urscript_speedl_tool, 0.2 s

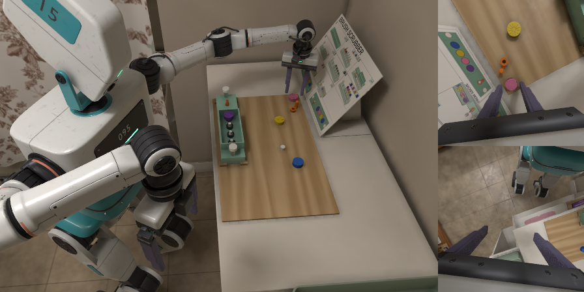R -104 642 349, 0 100 0, 42 0 91, 128. L 283 873 1110, -1 100 0, -96 -1 29, 49. Base. Camera 926, -2 73 68, 100 2 0

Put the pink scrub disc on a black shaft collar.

speedl(in_tool([0.000, 0.000, 0.000, 0.00, 0.00, 0.00]), a=5) # right
rq_move(0) # right
speedl(in_tool([0.000, 0.000, 0.005, 0.00, 0.00, 0.00]), a=5) # left
rq_move(157) # left
set_base([0.000, 0.000, 0.00])
